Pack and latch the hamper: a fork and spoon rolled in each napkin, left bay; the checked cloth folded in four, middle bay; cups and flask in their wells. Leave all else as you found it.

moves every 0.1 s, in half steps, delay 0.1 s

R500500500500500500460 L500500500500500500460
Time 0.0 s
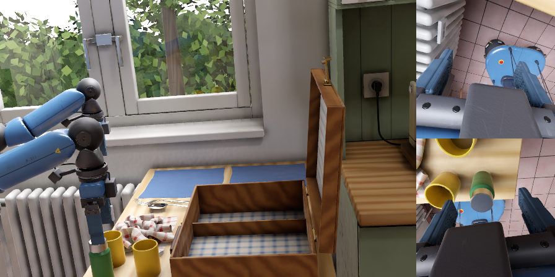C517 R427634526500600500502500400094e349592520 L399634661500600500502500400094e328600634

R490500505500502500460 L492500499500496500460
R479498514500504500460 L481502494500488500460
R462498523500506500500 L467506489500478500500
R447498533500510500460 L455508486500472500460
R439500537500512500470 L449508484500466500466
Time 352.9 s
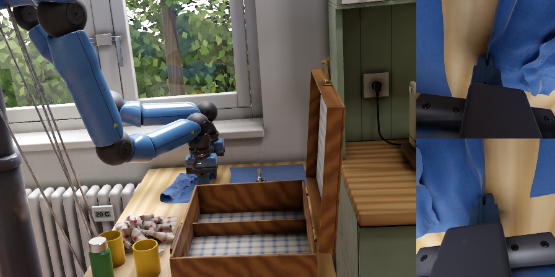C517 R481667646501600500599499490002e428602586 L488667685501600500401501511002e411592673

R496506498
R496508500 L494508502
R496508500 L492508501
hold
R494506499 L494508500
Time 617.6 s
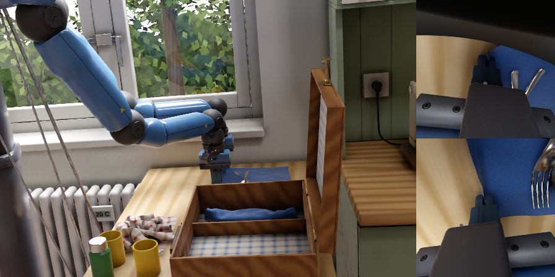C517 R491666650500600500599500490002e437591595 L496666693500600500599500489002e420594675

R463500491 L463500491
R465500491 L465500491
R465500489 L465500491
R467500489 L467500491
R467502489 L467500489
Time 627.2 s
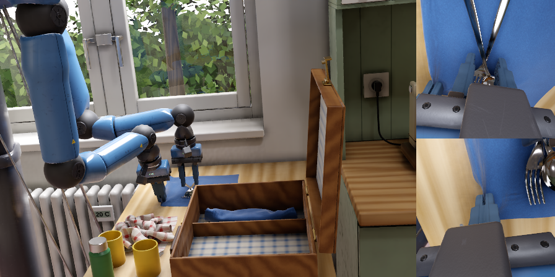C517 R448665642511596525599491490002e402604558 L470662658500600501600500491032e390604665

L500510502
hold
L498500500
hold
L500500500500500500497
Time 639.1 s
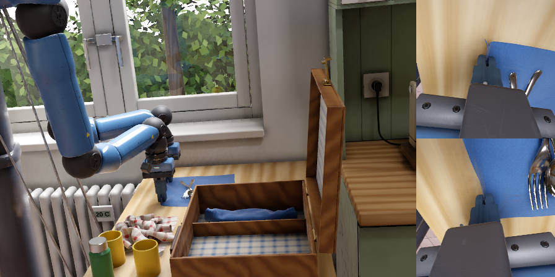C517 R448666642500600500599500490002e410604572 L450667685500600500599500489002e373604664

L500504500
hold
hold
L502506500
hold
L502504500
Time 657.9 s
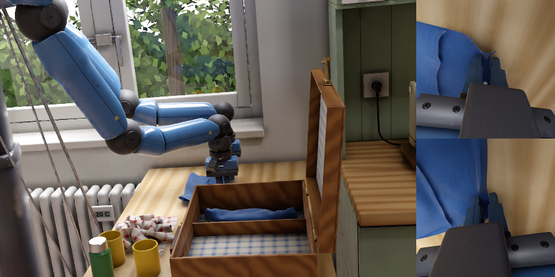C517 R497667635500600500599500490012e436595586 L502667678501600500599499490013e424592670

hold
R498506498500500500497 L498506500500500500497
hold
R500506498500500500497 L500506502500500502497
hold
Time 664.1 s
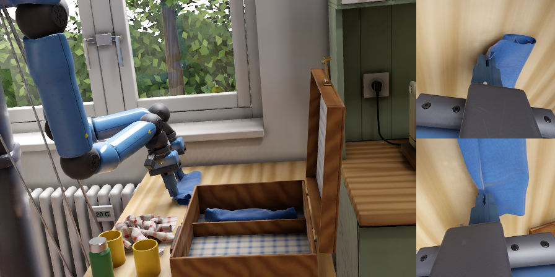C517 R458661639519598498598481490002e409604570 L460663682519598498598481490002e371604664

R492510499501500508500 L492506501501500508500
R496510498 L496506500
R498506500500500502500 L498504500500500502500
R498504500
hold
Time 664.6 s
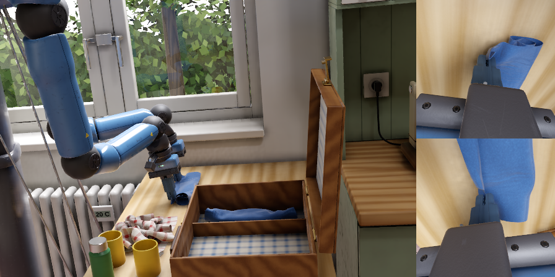C517 R456664640514599498598486490002e409604570 L458665682514599498598486489002e372604664

hold
hold
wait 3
R500498498498500500510 L500500502500500500510
hold
R500500500500500500500
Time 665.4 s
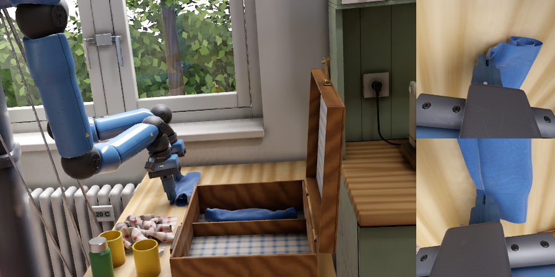C517 R456664639514599498598486490002e409604571 L458665682514599498598486489002e372604664

hold
hold
hold
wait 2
R496500500500500502500 L494500499502500502500
R488504501500500506500 L484502501502500506500
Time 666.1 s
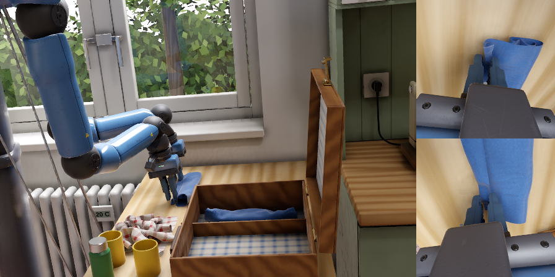C517 R456664639514599498598486490012e409604571 L458665683514599498598486489012e372604664

R476504502501500510500 L476500504501500512500
R468500503501500516500 L470494504501500516500
R470488501501500516500 L472484506501500516500
R482472496501500512500 L485472509501500512500
R495466488501500508500 L499466514501500508500
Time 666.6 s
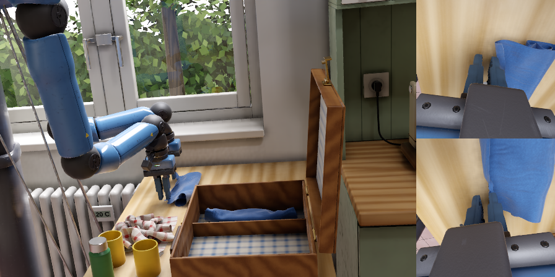C517 R450663640503600499599497490012e409604570 L452663684502600500599498489012e372604664

R504466482 L511468517
R514472479 L521474516
R522478478 L529478514
R526484478 L535484513
R530488477 L537490511
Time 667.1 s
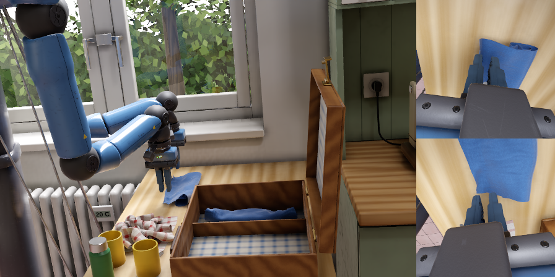C517 R453655635500600500599500490012e409604569 L457655688500600500599500489012e379604666

R533492481 L539494509
R535498485 L541498507
R535502487 L541504505
R535506489 L540508503
R529508492 L534510501
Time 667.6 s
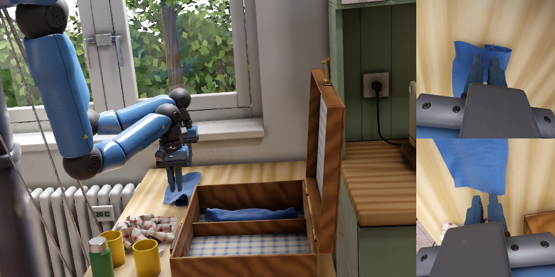C517 R462654630500600499599500490012e411604569 L468655690500600500599500489012e390604669

R520508494 L522508500
R512504497 L512504499
hold
hold
hold
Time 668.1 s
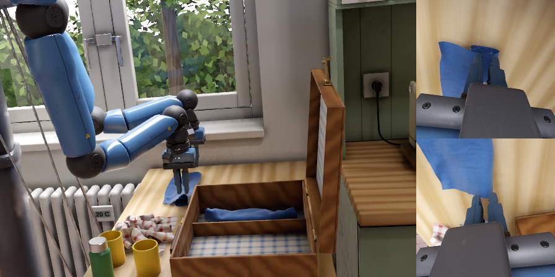C517 R466655629500600499599500490012e412604570 L472656690500600500599500489012e395603670

hold
R500500500500500500540 L500500500500500500540
R500500500500500500540 L500500500500500500540
R500500500500500500540 L500500500500500500540
R500500500500500500540 L498500500500500500540
R500498500500500500537 L498500500500500500540
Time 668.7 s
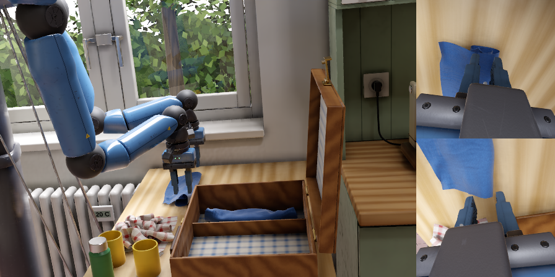C517 R466655629500600499599500490038e412604570 L472657690500600500599500489027e395603670

L500500500500500500536
hold
hold
hold
R498500500
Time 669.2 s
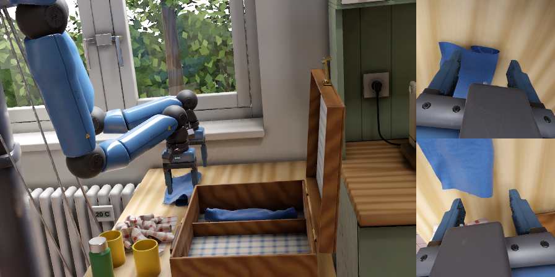C517 R466655629500600499599500490068e412604570 L472657690500600500599500489070e395603670

hold
R494506500 L498504498
R490512501500500502500 L496510498
R488520501 L496520498500498500500
R488528503502500500500 L498526500
R492532501 L500528500
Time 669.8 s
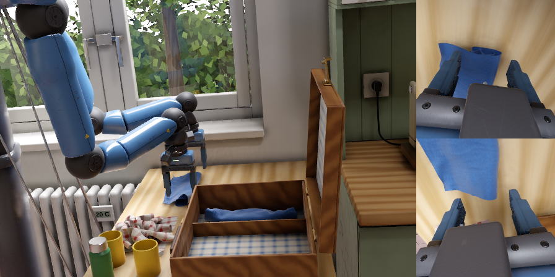C517 R464658629500600499599500490068e412604570 L472659690500600500599500490070e394603670

R496532500 L500528500
R498526500 L500522500
R500516500 L502512500
L500506500
R500500500
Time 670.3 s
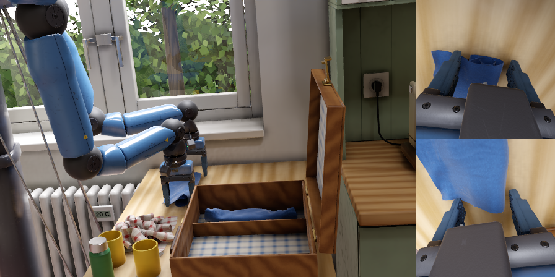C517 R463665629500600500599500490068e411604569 L472666690500600500600500490070e394603670

hold
L500498500
R500500500
R500502500 L500500500
L500502500
R500502500 L500502500
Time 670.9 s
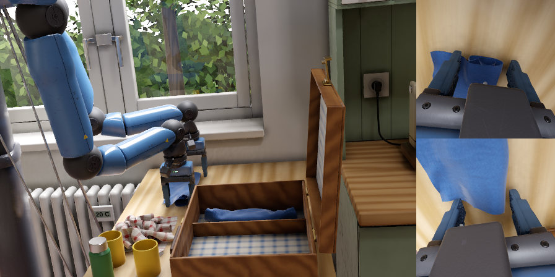C517 R463666629500600500599500490068e411604569 L472666690500600500600500490070e394603670

L500502500
R500502500
L500502500
R500502500
hold
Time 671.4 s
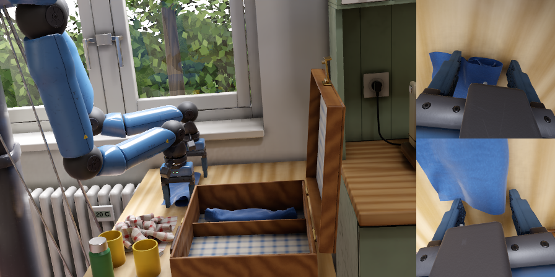C517 R463667629500600500599500490068e411604569 L472667690500600500600500490070e394603670

R500502500 L500502500
hold
hold
R500502500500500500497 L500502500500500500497
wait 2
L500502500500500498497
R500502500498500500497
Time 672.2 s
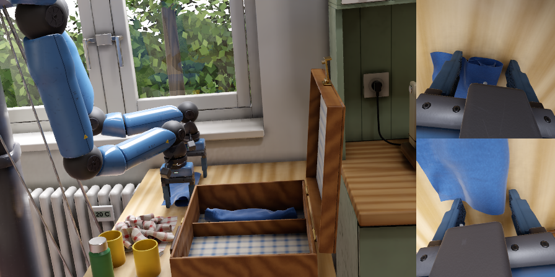C517 R463667629499600500599501490065e411604569 L472667690499600500600501490068e395603670

L500502500500500500497
R502502500500500500497
L500502500500500500497
R500502500500500498497
L500502500500500498497
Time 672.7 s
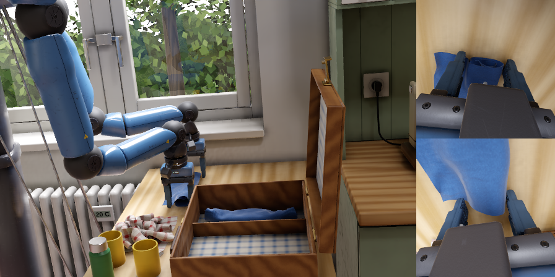C517 R463667629499600500599501490059e411604569 L471667690499600500600501490059e395603670

R500502500500500500497
L502502500500500500497
R502502500500500498497
L502502500500500500497
R500504500498500500497 L500502500
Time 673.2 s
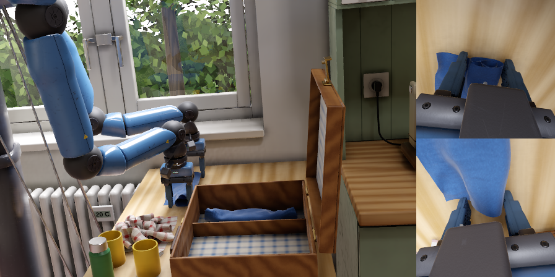C517 R463667630499600501599501490051e411604569 L472667690499600500600501490053e395603670

L500504500500500498497
R502504500500502500497
L500502500500500500497
R502502498500500498497
L502502500500500500497
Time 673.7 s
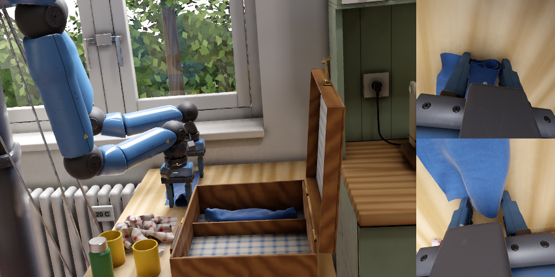C517 R463667630499600501599501489045e411604569 L471667690500600500600500490045e395603670

R500504500498500498497
L500504500500500498497
R500504500500500500497 L500502500
L500502500500500500497
R502504500500500500497
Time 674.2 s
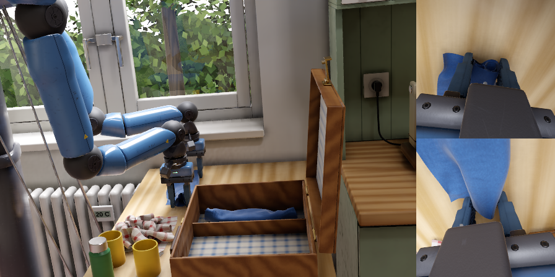C517 R463667630499600500599501489036e411604569 L471667690500600500599500490039e394603670

L502502500500500500497
R502504498498500498497
L502504500500500498497
R500504498500500500497
R500506500500500500500 L500502502500500500497
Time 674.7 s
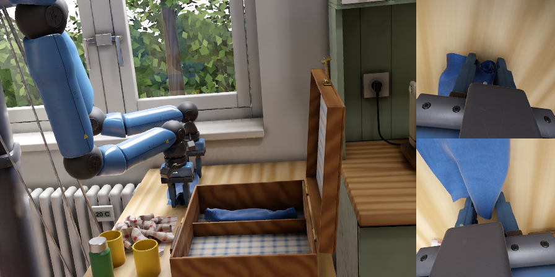C517 R463667630499600500599501490031e411604569 L471667690500600500599500490030e394603670

R502504500498500498497
L502502500500500500497
R502506498500500500497
R500504498 L502504500500500498497
R500504498498500500497
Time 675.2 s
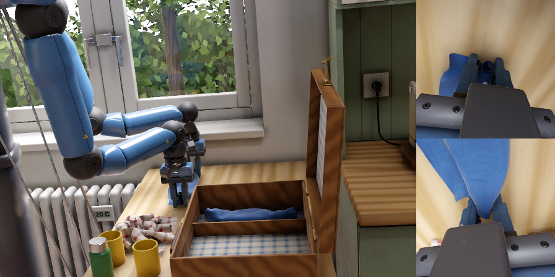C517 R463667630499600500599501490022e411604569 L471667690499600500599501490025e395603670

L500504500500500500497
R502504500500500498497 L500502500
L502502500500500500497
R502506498500500500497 L502504500
L500504500500500500497
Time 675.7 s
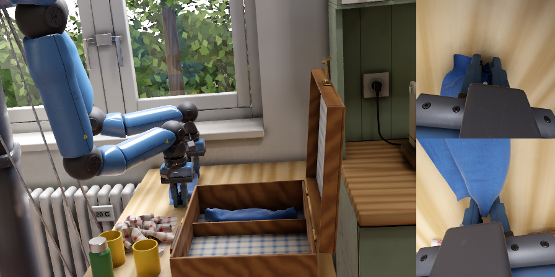C517 R463667630500600501599500490017e411604569 L471667690500600500599500490017e394603670

R502504498498502500497
L502502500500500500497
R502504500498500498497
R500506500 L502504502500500500497
R500506500500500500497
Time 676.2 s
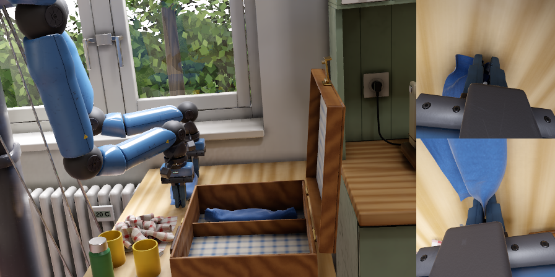C517 R463667630499600500599501489008e411604569 L472667690500600500599500490012e395603670

L500504500500500498497
R502504500
L500504500500500500500
hold
hold
hold
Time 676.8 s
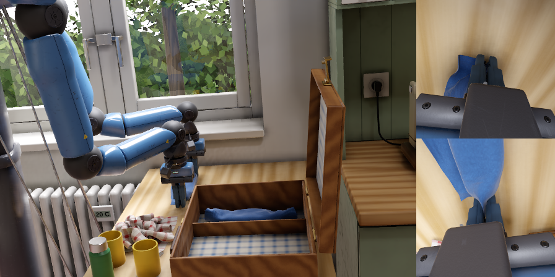C517 R463667630499600501599501489007e411604569 L471667690500600500599500490006e394603670

L500502500
R500506498
L500504500
hold
R500504500
hold
hold
hold
R502506498
hold
R500504500 L500502500
hold
L500504500
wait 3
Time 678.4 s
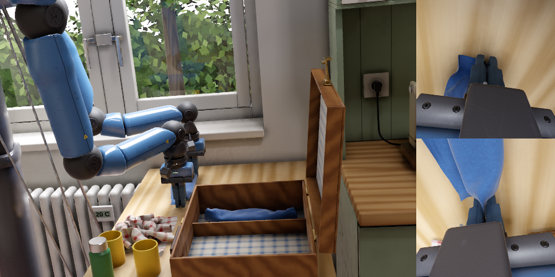C517 R463667630499600501599501489007e411604569 L471667690500600500599500490006e394603670

R500506498
hold
hold
R500504500
hold
hold
L500502500
R500506498
L500504500
R500504498
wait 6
L500502500
R502500500 L500498500
R502494500 L502492500
R502486500 L504484500
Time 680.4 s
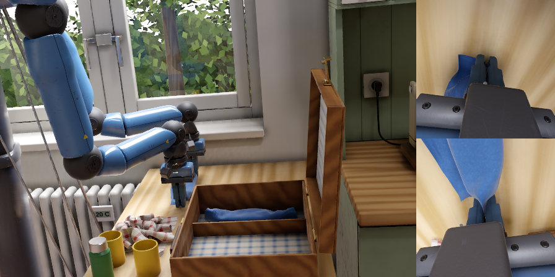C517 R463666630499600500599501489007e411604569 L471666690500600500599500490006e394603670

R504478500 L504478500
R504476500 L504476500
R504476500 L506476498
R506476500 L508476497
R506476501 L508478499
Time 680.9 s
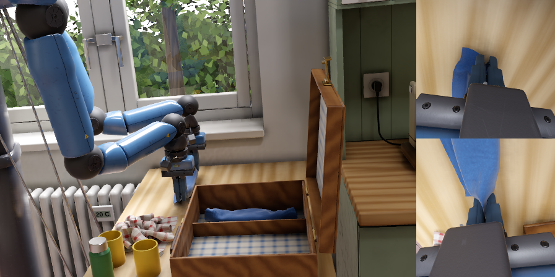C517 R464661629500600500599501489007e411604569 L473660689500600500599500490006e395603670

R506478501 L510478499
R506480500 L510480497
R506484500 L508484497
R504490500 L506490500
hold
